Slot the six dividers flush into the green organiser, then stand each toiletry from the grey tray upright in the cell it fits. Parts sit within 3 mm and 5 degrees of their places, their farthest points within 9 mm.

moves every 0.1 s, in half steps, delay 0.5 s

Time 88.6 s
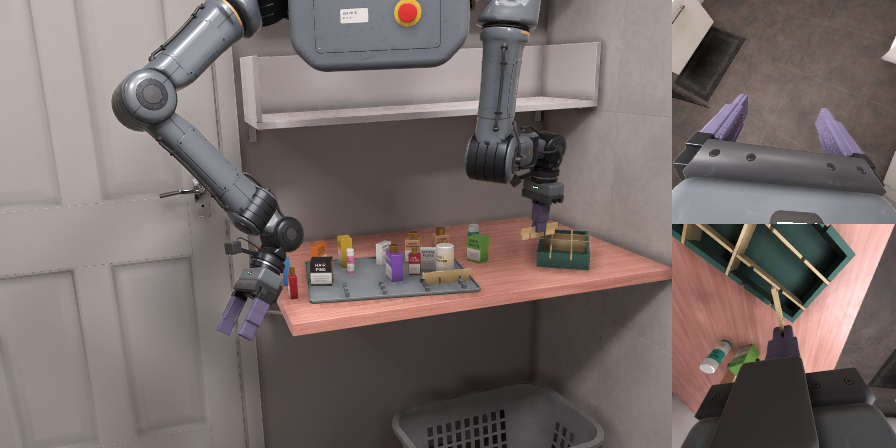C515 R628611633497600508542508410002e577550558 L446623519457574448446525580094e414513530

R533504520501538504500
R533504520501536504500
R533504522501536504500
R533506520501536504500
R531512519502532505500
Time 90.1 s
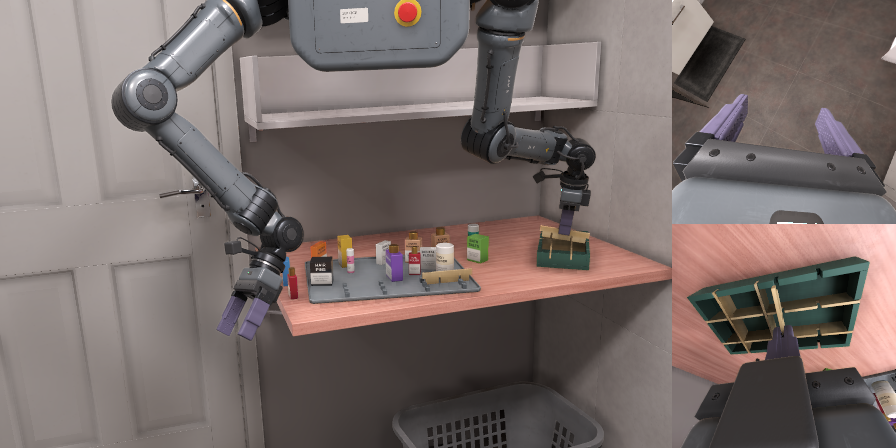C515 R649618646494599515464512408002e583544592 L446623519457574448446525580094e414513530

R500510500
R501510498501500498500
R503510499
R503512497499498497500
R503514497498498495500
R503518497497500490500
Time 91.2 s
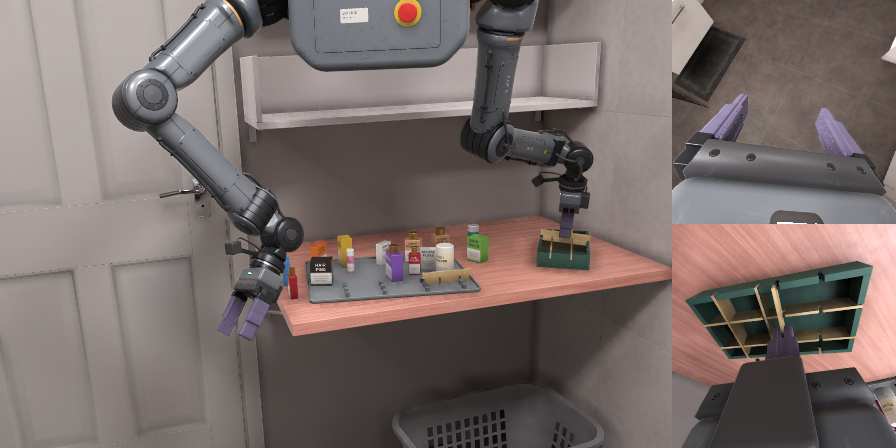C515 R649620646497599514465512407002e583544592 L446624519458574448445525580094e414513530

hold
R499506497
R499510497498500499500
R499512497
R498512499496500501500
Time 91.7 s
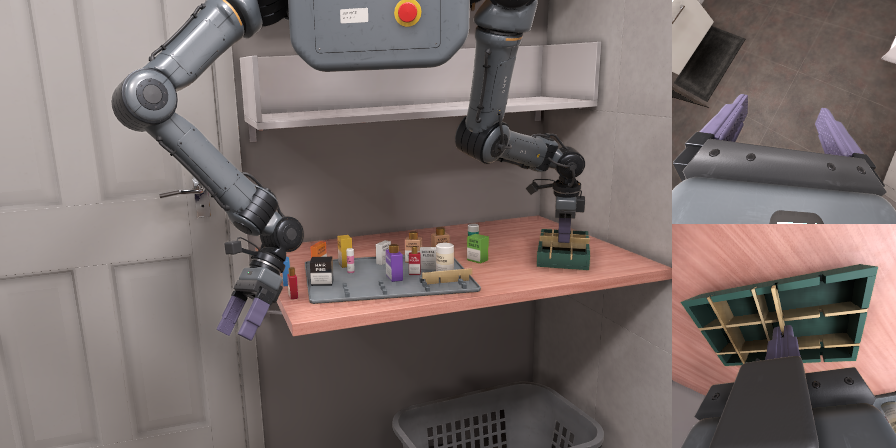C515 R649623646505599512465512407002e580544592 L446623519457574448445525580094e414513530

R498512499490500503500
R499512497485500505500
R499514497485500505500
R499514497488500504500
R499512497
R499514497
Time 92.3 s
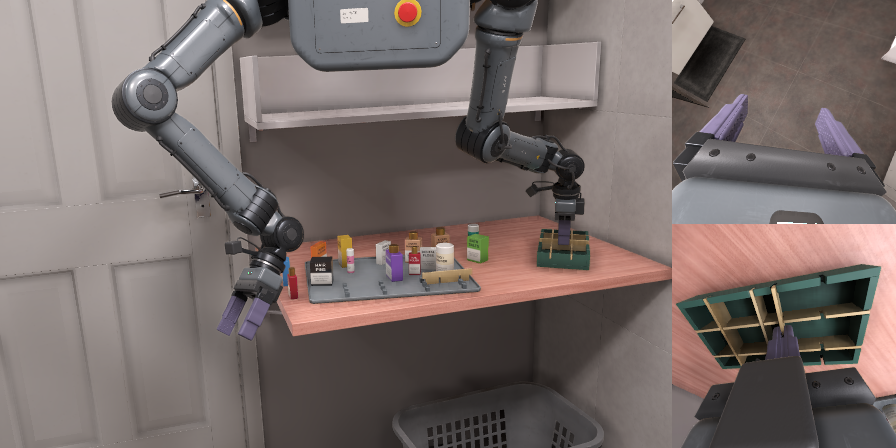C515 R649625646505599510465511407002e581544592 L446623519457574448446525580094e414513530

hold
R499514497498500499500
R499512497
R499510497
hold
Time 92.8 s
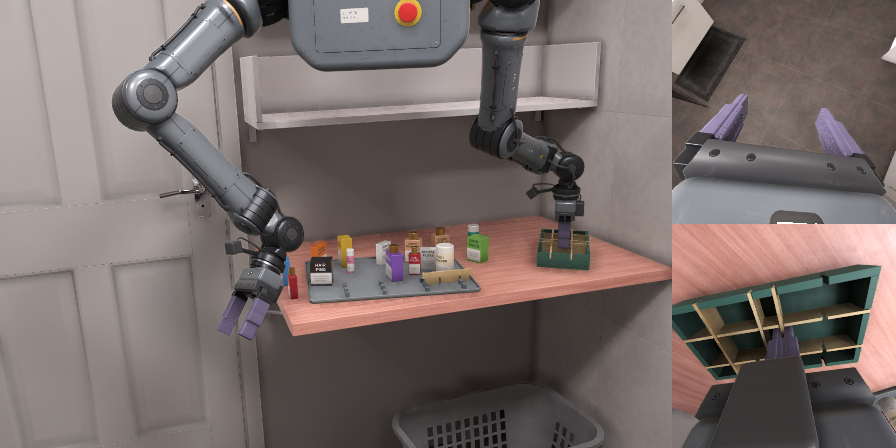C515 R649627646501600500465500406002e588543595 L446623519458574448446525580094e414513530

hold
R499510497500500500510
R499510497500500500509
hold
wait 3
R500490500
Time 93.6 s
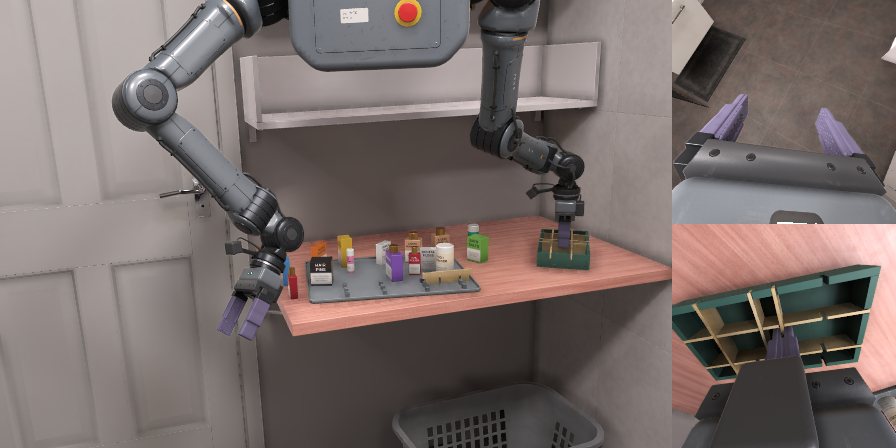C515 R649627646500600500465500406002e588542595 L446623519458574448445525580094e414513530

R500478500
R500460500
R502442501
R503442499
R500454500
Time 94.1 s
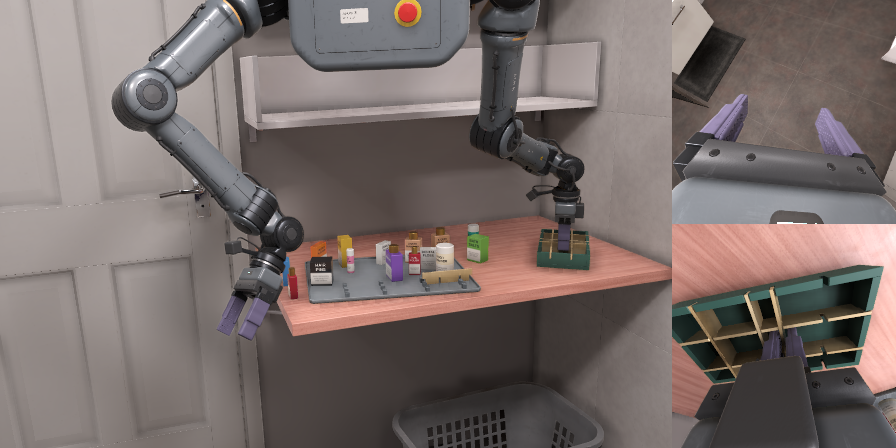C515 R649628646500600500465500406011e588542595 L446623519457574448445525580094e414513530

R498470499499500502504
R499482502
R500490500
hold
hold
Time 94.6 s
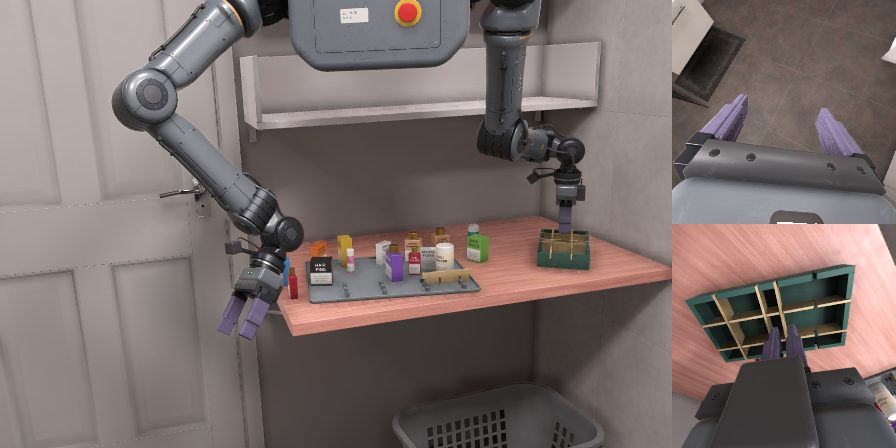C515 R649615646501600500465500406011e591544591 L446623519458574448445525580094e414513530

hold
hold
hold
hold
hold
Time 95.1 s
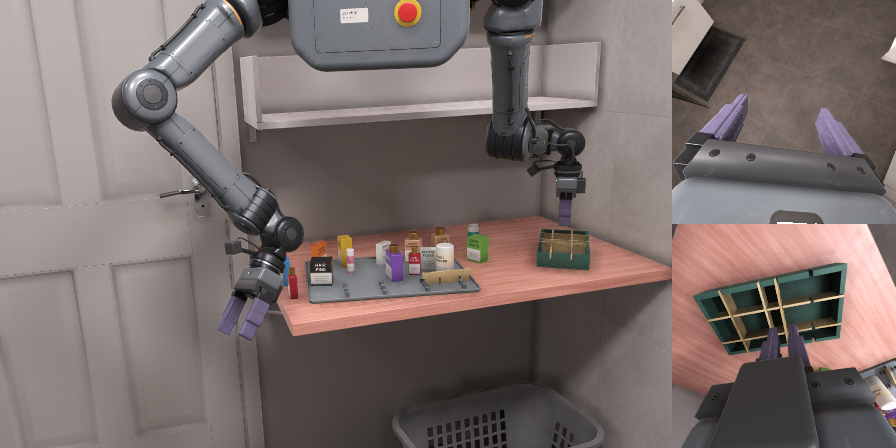C515 R649612646500600500465500406015e594545589 L446623519458574448445525580094e414513530

R504496501501498496500
R508490503501498492500e501506485
R507486505500498489500e507508473
R504482506501494485500e511510463
R495478509502492482500e510512455
R479478512502490482500e513514445
R458480511504486482500e514512435
R435486505503482486500e514510429
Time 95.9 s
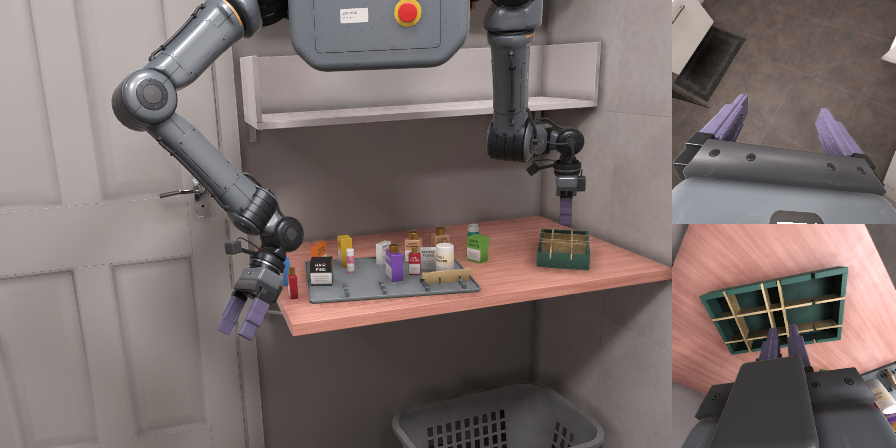C515 R650610647504600500466501406015e595545588 L446623519457574448445525580094e414513530

R406494497503480491500e514506422
R381502484502478494500e514502418
R358510463502476501500e514498418
R345514441500476506500e512494417
R337514422496476511500e511490419
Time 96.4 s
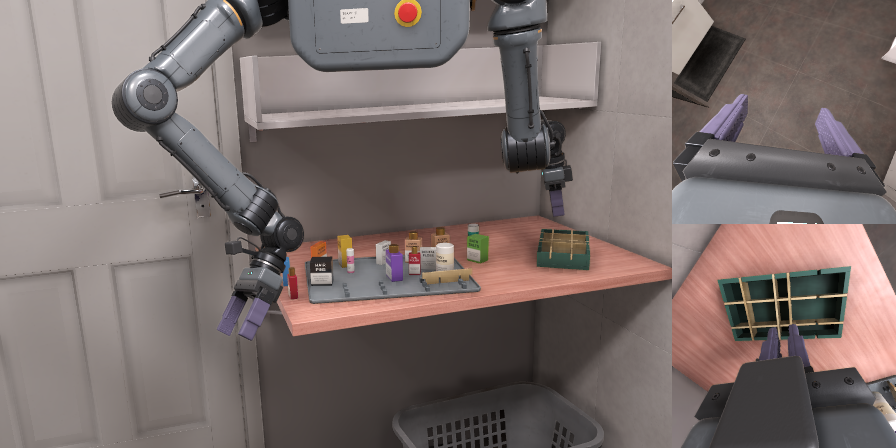C515 R643604649520598503477508403015e598548574 L446623519458574448445525580094e414513530

R339510408495478515500e509486425
R351504399492482516500e507484431
R365498396492486518500e507484439
R388492403492488518500e503486448
R414490419491492514500e500488458
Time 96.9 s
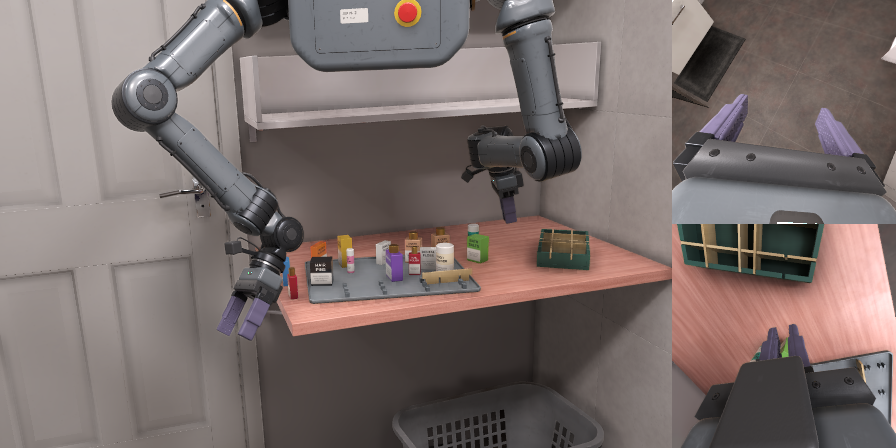C515 R606606639520598508498509400015e604548552 L446623519457574447445525580094e414513530

R440490441492494510500e498488470
R466492465495496507500e496494482
R486496487e494500492
hold
hold
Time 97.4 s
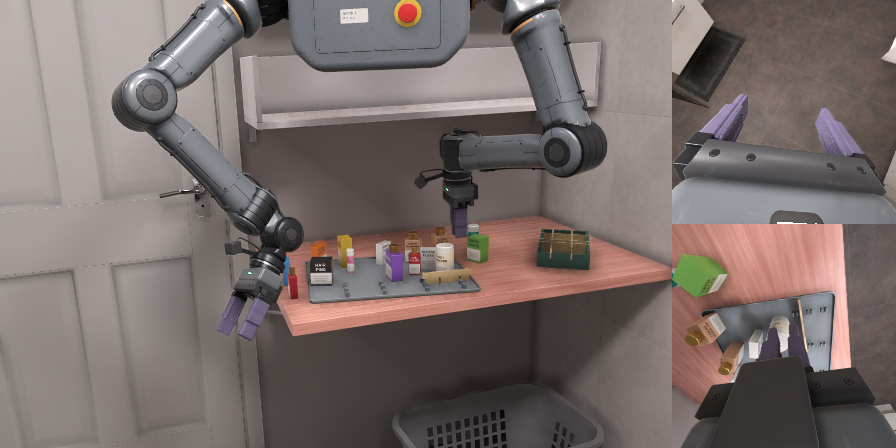C515 R570606612504600503512502401015e608544535 L446623519457574447445525580094e414513530

hold
R502516501
R502534501
R498548499
R498554499
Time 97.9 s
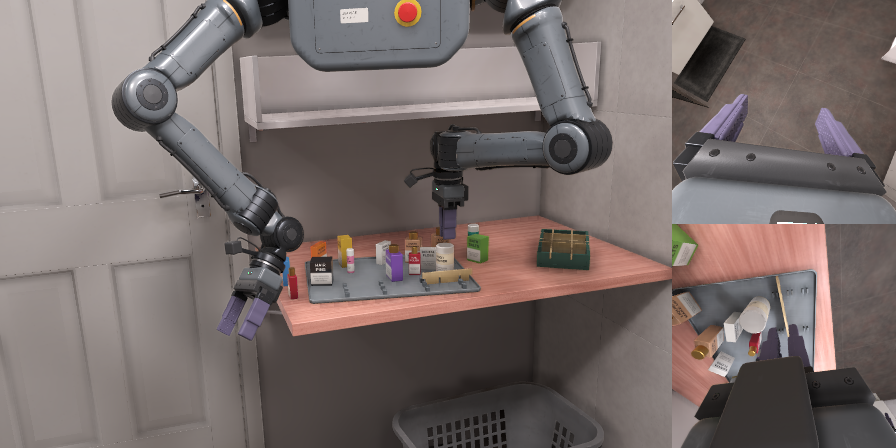C515 R563605605500600500515500401015e609542531 L446623519458574448445525580094e414513530

R500558500500502500500
R500558500
R500554500
R500546500
R500536500
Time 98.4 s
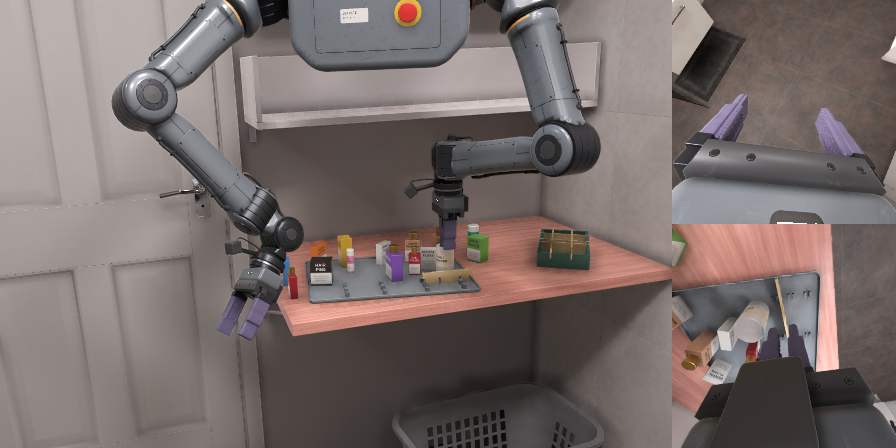C515 R563613605500600500514500401015e602542528 L446623519457574448446525580094e414513530

R500528500
R502516501
hold
hold
R500500500500500500485
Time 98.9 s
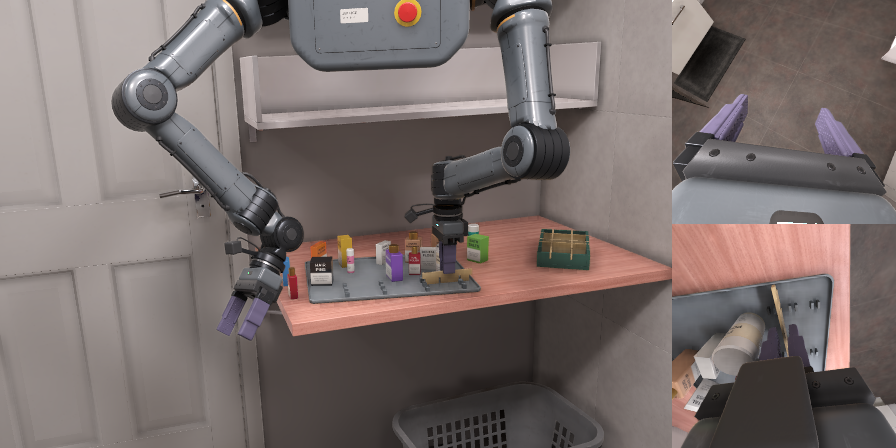C515 R563627605500600500514500401015e588543525 L446623519457574448446525580094e414513530

hold
hold
hold
hold
hold
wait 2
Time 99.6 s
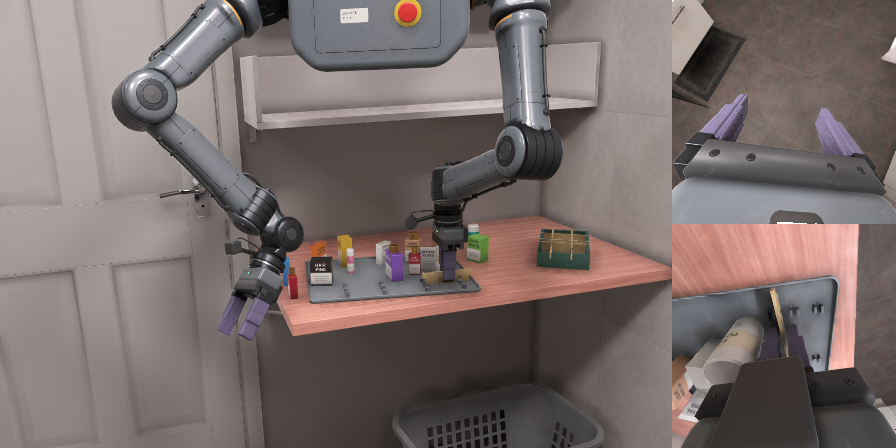C515 R563630605500600500514500401015e585543525 L446623519457574448445525580094e414513530

R500480500
R502460501500498500500
R506444502500492500500
R511436504500484500500
R521446507500474500500
R528462510500466500500
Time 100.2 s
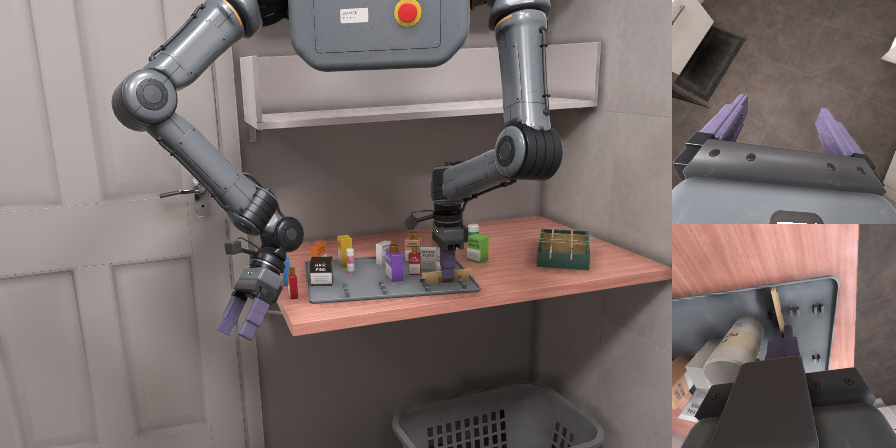C515 R563630605500600500514500401002e585543525 L446623519457574448445525580094e414513530

R534478512500462500500
R538486513500462500500
R540492514500464500500
R540498512500462500500
R542500515500462500500
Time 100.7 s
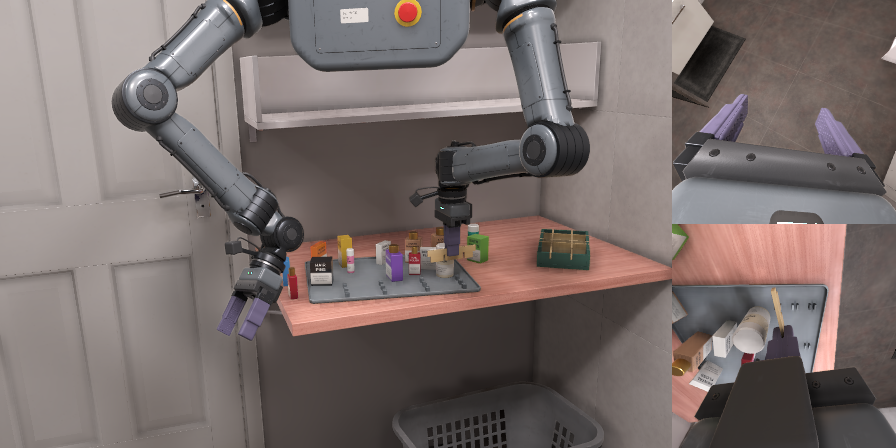C515 R567615606500600500529500404002e596542525 L446623519458574448445525580094e414513530

R542502515500462500500
R542502515500462500500
R540502514500464500500
R542500515501464498500
R542500515501462498500
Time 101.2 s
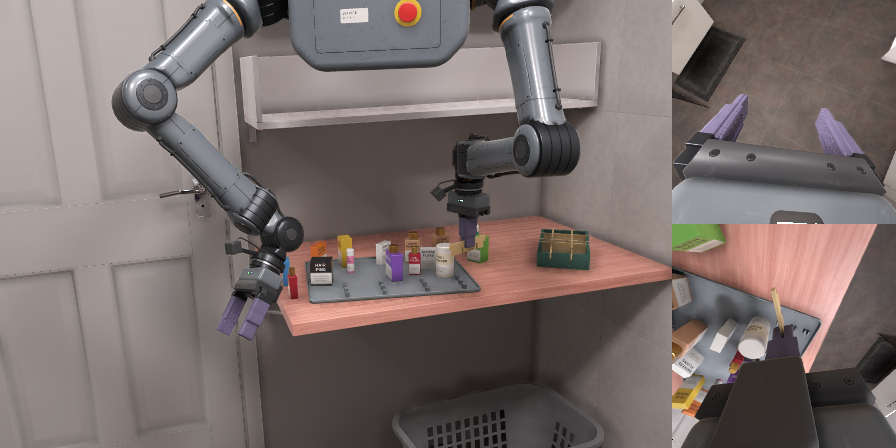C515 R577612610500600500562500421002e591541522 L446623519457574448445525580094e414513530

R542500515500462500500
R542502515500462500500
R542502515500462500500
R542500515500462500500
R542500515500464500500
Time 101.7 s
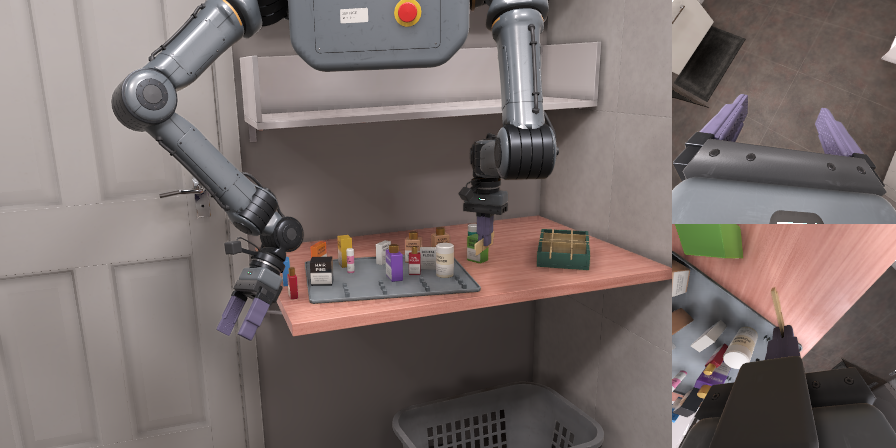C515 R589613614500600500585500448002e583543524 L446623519457574448445525580094e414513530

R542502515503464499500
R542500515503462499500
R541500516504462499500
R541500516504462501500
R540502514504462501500
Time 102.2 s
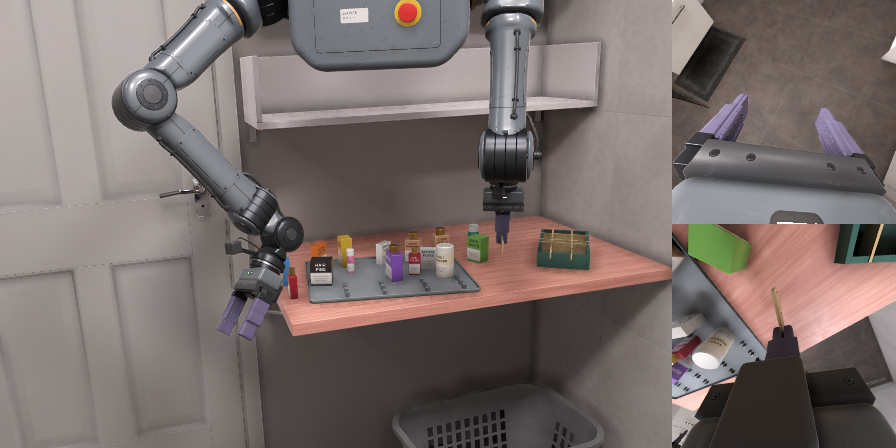C515 R600613618499600500598501482002e577545531 L446623519457574448446525580094e414513530

R540502514504464499500
R541500516504464499500
R541500516504462499500
R541500516505462498500
R542500515505462498500
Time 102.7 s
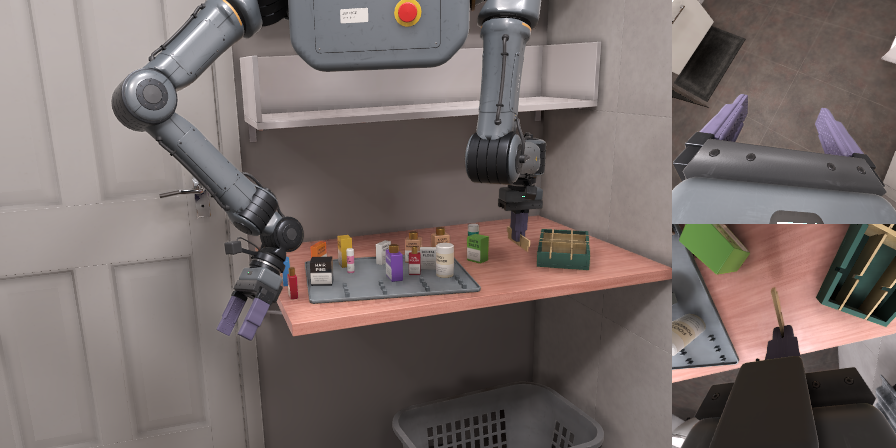C515 R612613622498600503598501519002e573547540 L446623519457574448445525580094e414513530

R542500515504464499500
R541500516504464499500
R542502515505462498500
R542502515505462498500
R542500515505464498500
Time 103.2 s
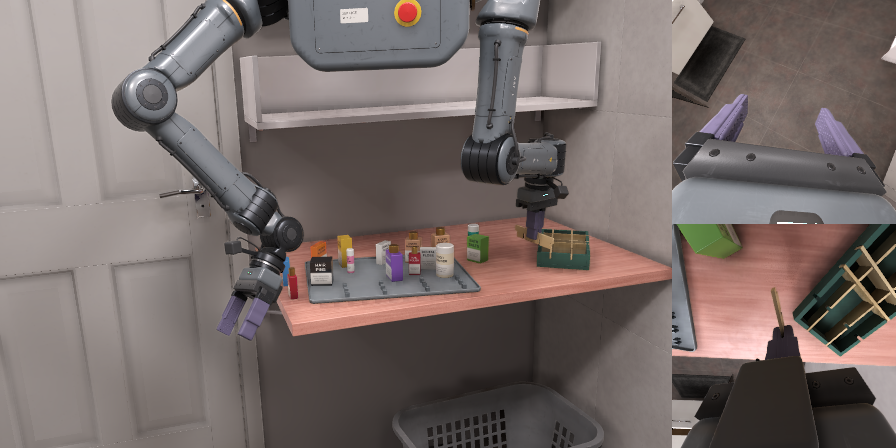C515 R623614626498600507585498552002e574549550 L446623519457574448445525580094e414513530

R541500516505464498500
R542502515506464496500
R538508513505470498500
R532516511504478499500
R518516508504488499500
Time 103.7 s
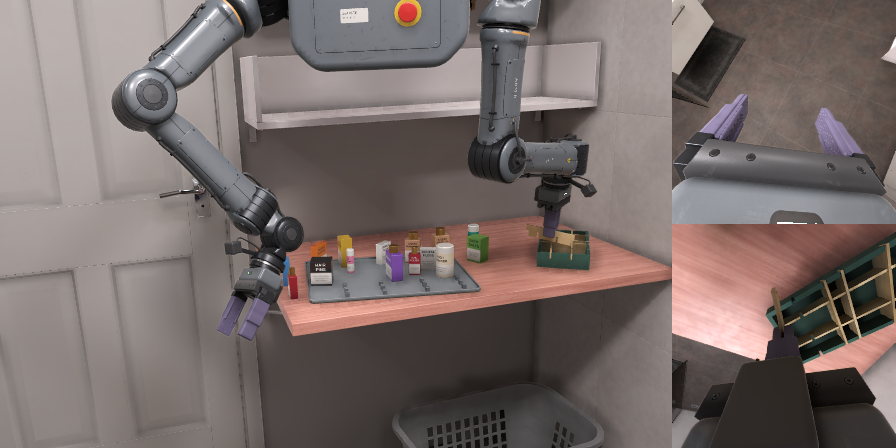C515 R634614631496599510561495579002e580550560 L446623519458574448445525580094e414513530

R508514503504496499500
hold
R500502500
hold
hold
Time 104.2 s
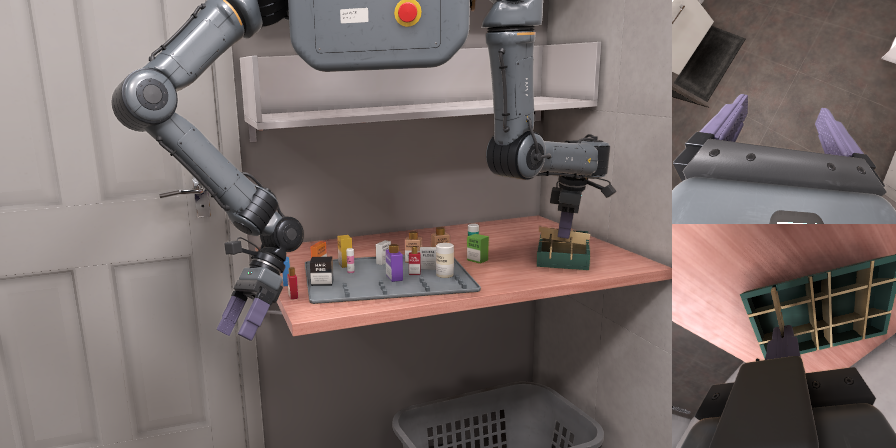C515 R644616634494599513537490592002e591550566 L446623519458574448445525580094e414513530

R498504499502500501500
R497508501
R499510502
R499510502
R502508501
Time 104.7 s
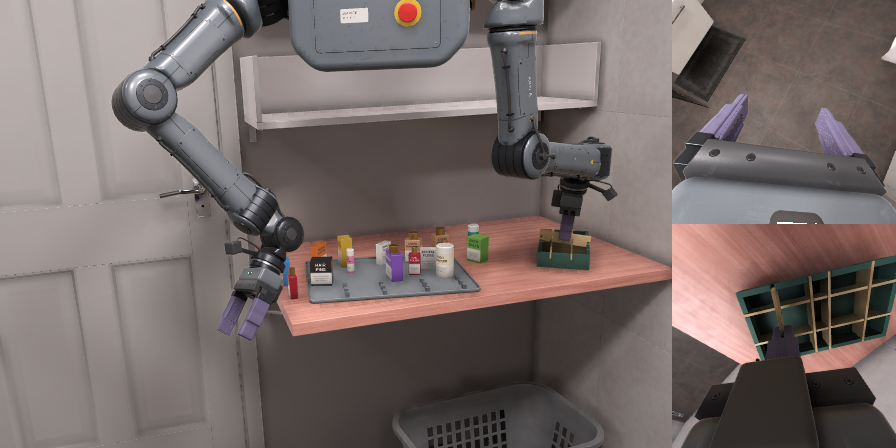C515 R645618635494599515537488592002e593550564 L446623519457574448445525580094e414513530

R503504499
R504502499499500496500
R503504499498500493500
R503506499495500490500
R500508500496500488500
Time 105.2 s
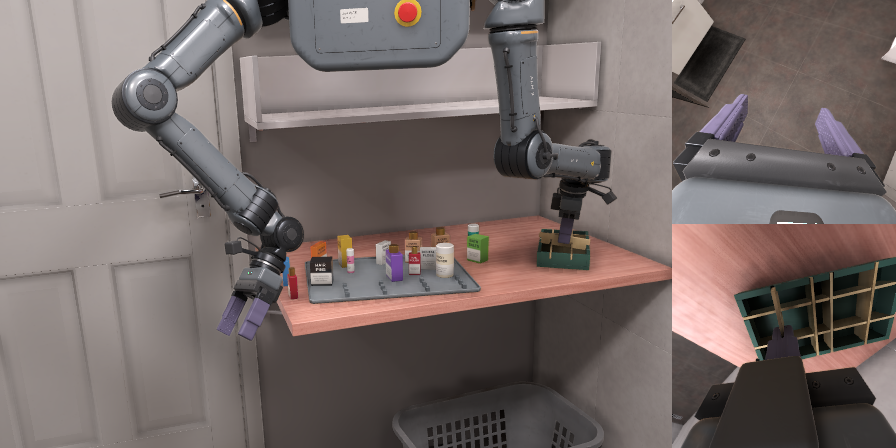C515 R644620635494599516537487592002e594550563 L446623519458574448445525580094e414513530

R499512497497500490500
R497514497498500495500
R499510497499500497500
hold
hold
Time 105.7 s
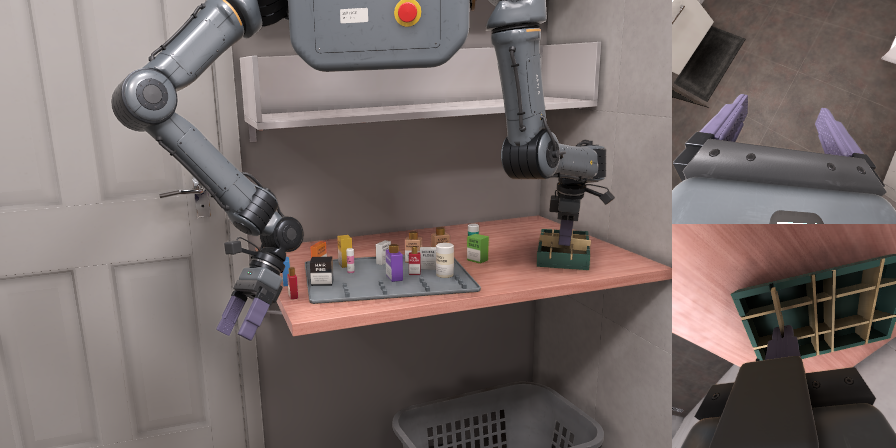C515 R645621635500599513536488593002e597550559 L446623519457574448445525580094e414513530

R499508497
R499512497500500500500
R499514497
R498514499497498501500
R499514497490498505500
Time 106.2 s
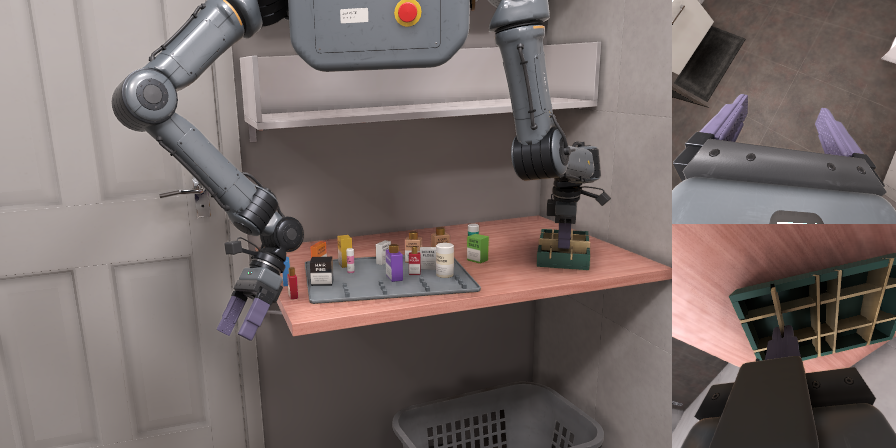C515 R645623635505599512535487593002e600549555 L446623519458574448445525580094e414513530

R499514497483500505500
R499512497483500505500
R499512497488500504500
R499512497493500502500
R499512497
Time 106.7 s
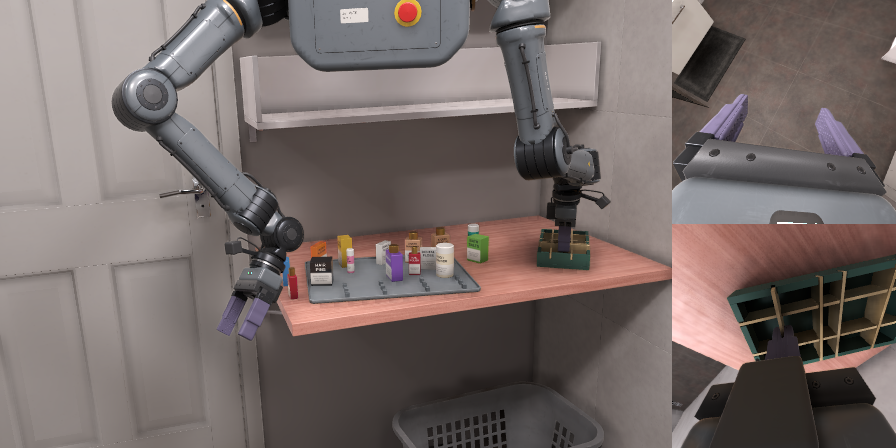C515 R645626635504599511535488593002e601549554 L446623519458574448445525580094e414513530

R499510497
hold
hold
R499506497499500502510
R499506497499500502509
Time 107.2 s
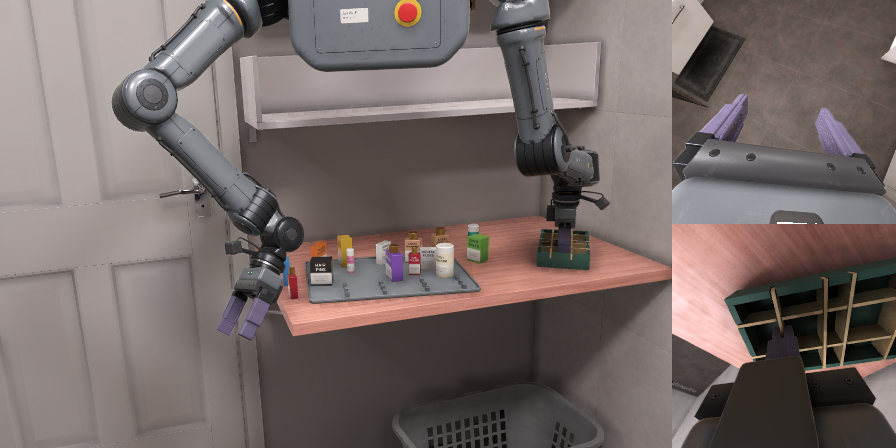C515 R645628635501600501535499594002e603548561 L446623519458574448446525580094e414513530

hold
hold
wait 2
R499490502
R500472500
R489454502500502500540
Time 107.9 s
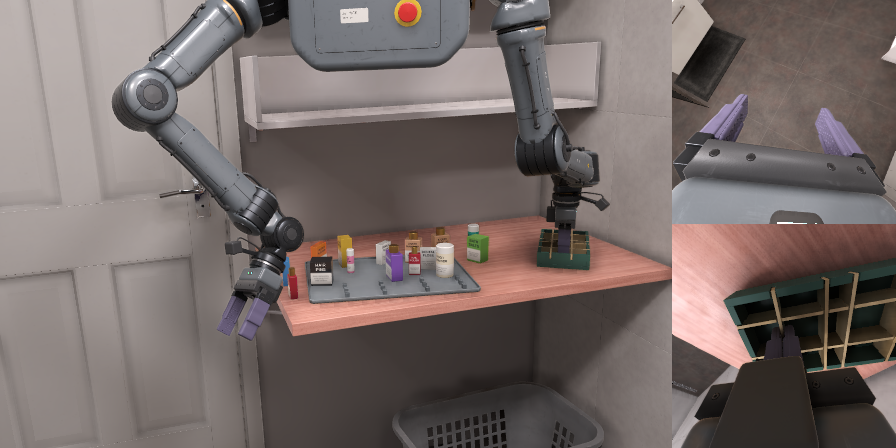C515 R644629634500600501535499594011e603548562 L446623519457574448445525580094e414513530

R470442507500508500540
R445448512500514500540
R419466520498522499540
R403480523498526499540
R398484524500528500528
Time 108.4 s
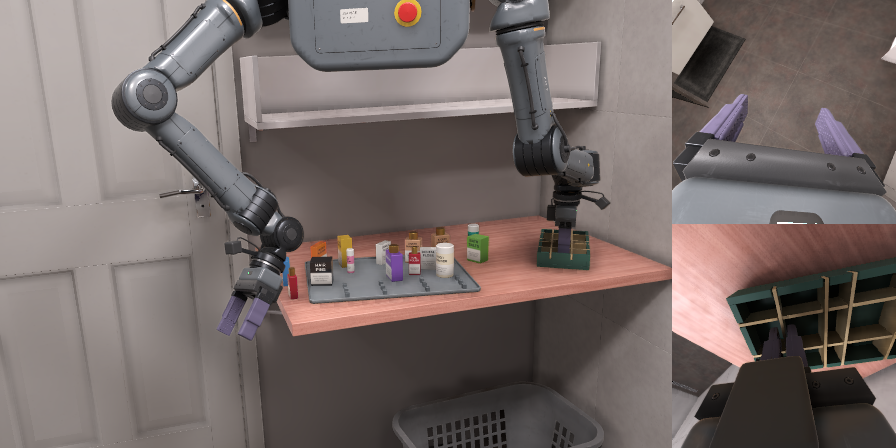C515 R645626634500600501535499594011e602549562 L446623519457574448445525580094e414513530

R398484526499528502500
R398484526499528502500
R400484524500526500500
R405484522500526500500
R421490521500522500500
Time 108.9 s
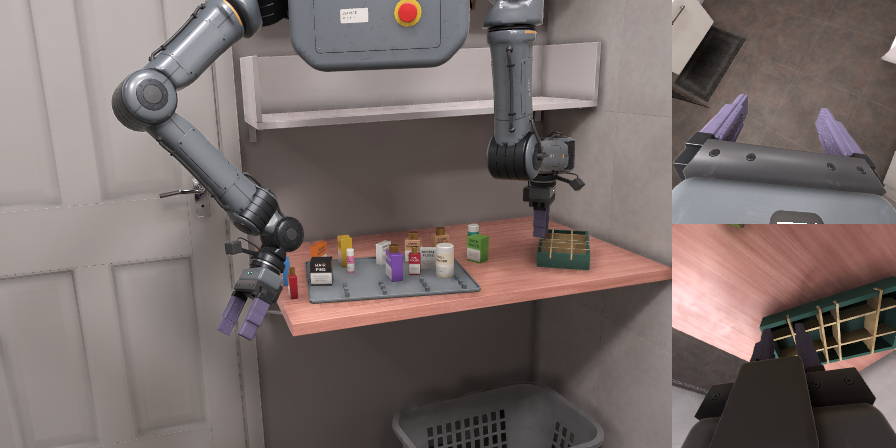C515 R627615638500600500549499587039e588550561 L446623519457574448445525580094e414513530

R442504514499514502500
R468512508499506502500
R488514504
R497510501
hold
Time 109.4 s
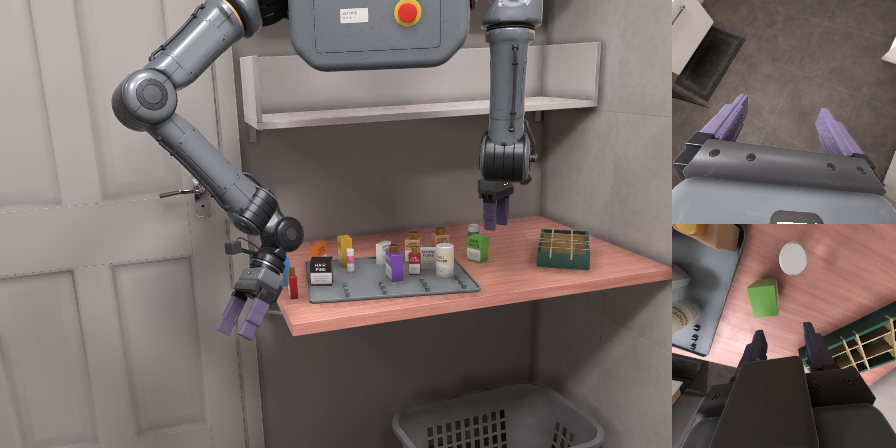C515 R600610645501600500570499571052e583550558 L446623519457574447445525580094e414513530

R500502500
hold
hold
R502512501
R501526503
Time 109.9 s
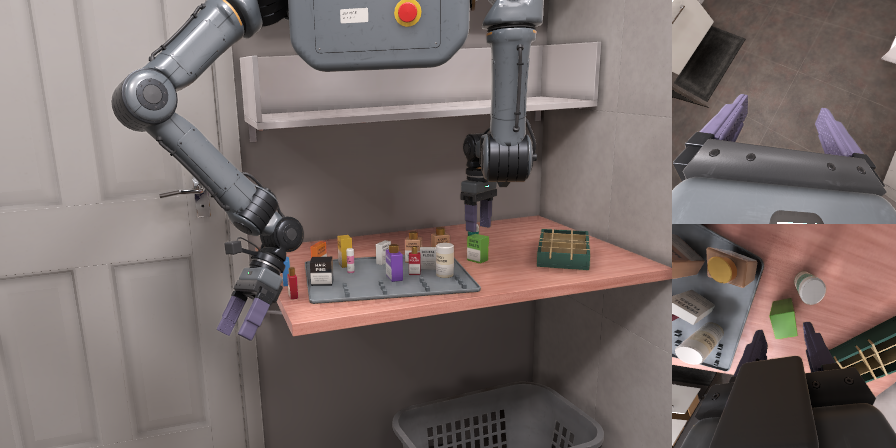C515 R591612647500600500575500566052e584550559 L446623519458574448445525580094e414513530

R501534503
R500534500
R501530498
R501526498
R500514500
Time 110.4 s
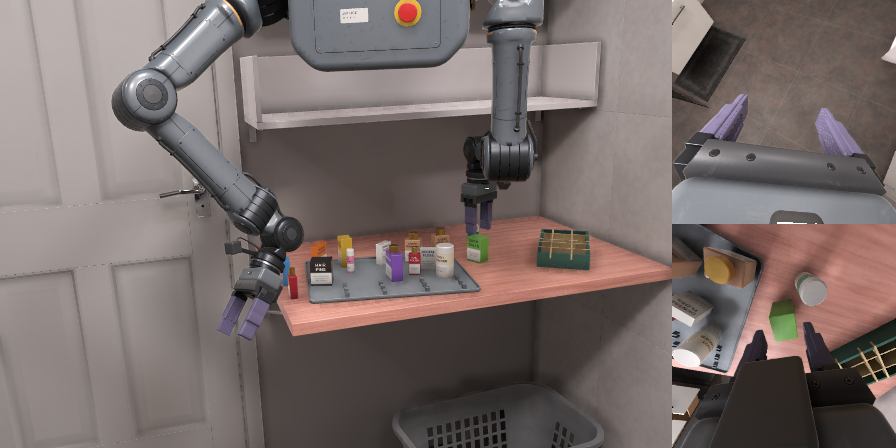C515 R591615647500600500575500566052e585550559 L446623519457574448445525580094e414513530

R500504500
hold
R500500500500502500497
hold
hold
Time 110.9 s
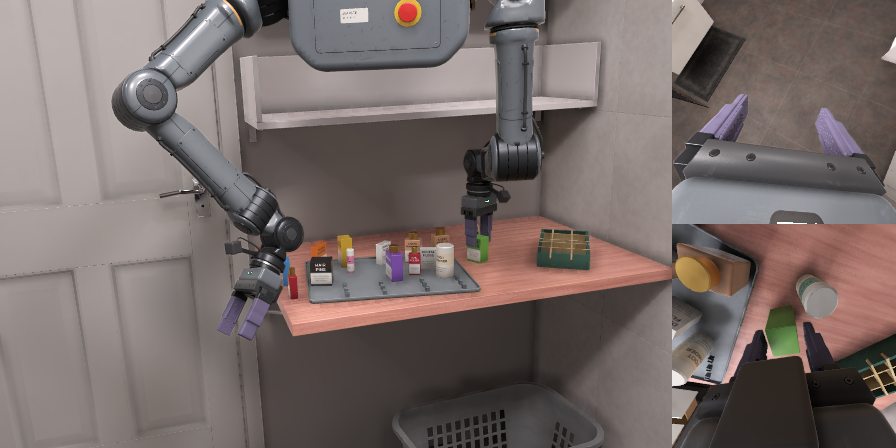C515 R592623647500600500575500566052e589550560 L446623519458574448445525580094e414513530

hold
R500500500500500500497
hold
R500500500500500500497
hold
R500500500500500500497
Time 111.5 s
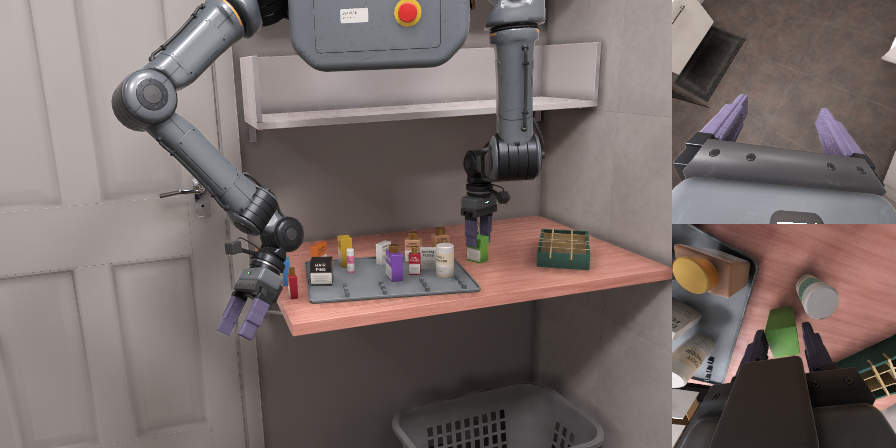C515 R592623647500600500575500566049e589550560 L446623519457574448445525580094e414513530

hold
R500500500500500500497
hold
R500500500500500500497
hold
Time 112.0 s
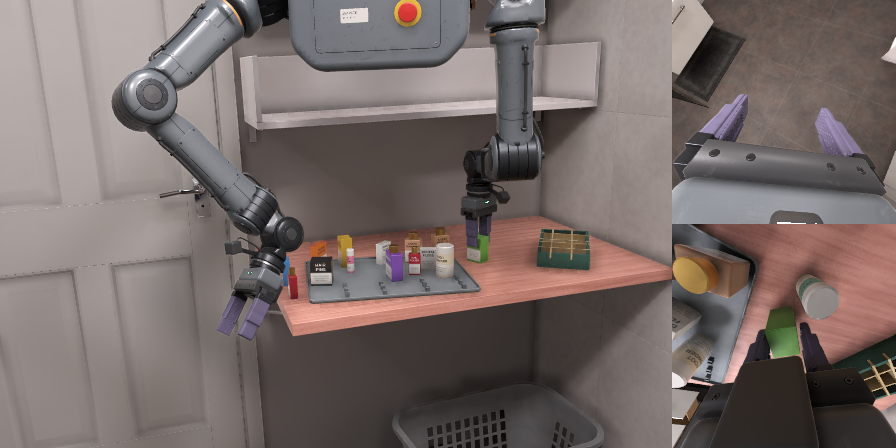C515 R592623647500600500575500566040e589550560 L446623519457574448445525580094e414513530

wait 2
R500482500
R503464499500498500500
R517452493500494500500
R539448486500488500500
R567460477500482500500
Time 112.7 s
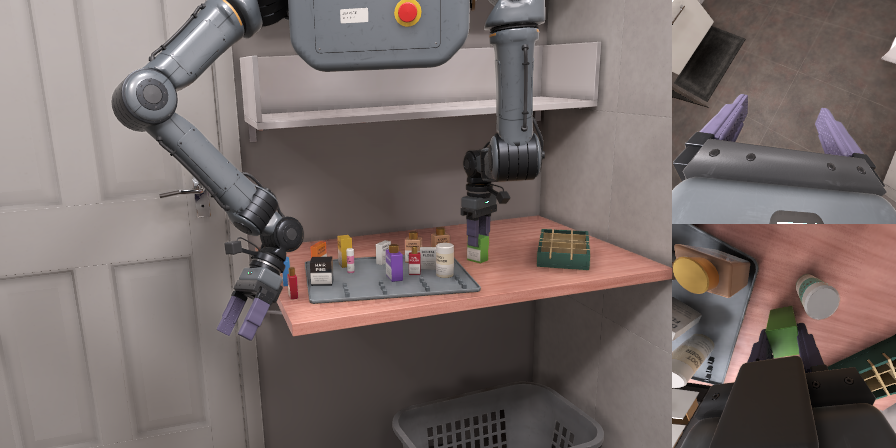C515 R591623647500600500575500566036e589550560 L446623519457574448445525580094e414513530

R587478469500476500500
R595488465500472500500
R597488466500472500500
R596488468501474498500
R596488468499474497500
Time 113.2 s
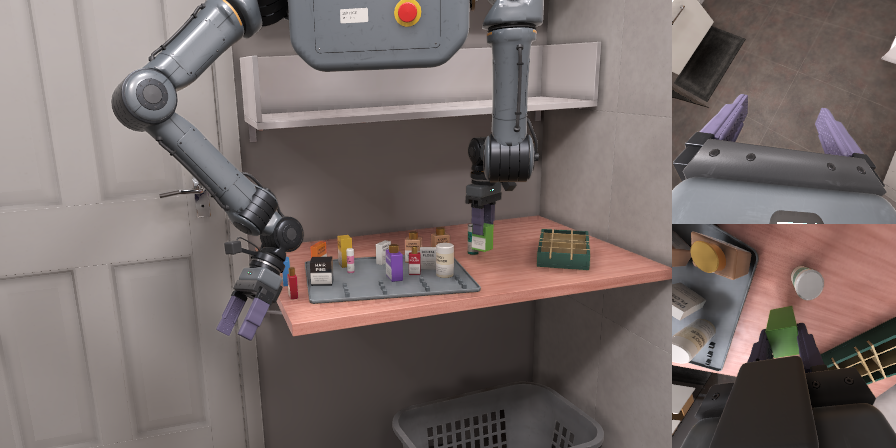C515 R596613646500600500572500569036e584550558 L446623519457574448445525580094e414513530

R590488466498474499500
R582490471500476500500
R563500478500482500500
R541510485501490498500
R519514494
